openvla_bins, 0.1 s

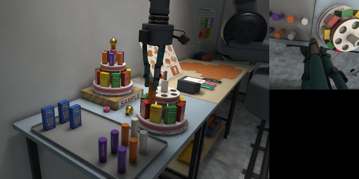R 63 -20 728, -6 94 34, -28 -34 90, 25. Base. Camera 447, 4 -94 -34

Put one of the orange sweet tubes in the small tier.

127 118 144 128 125 127 42 128 128 128
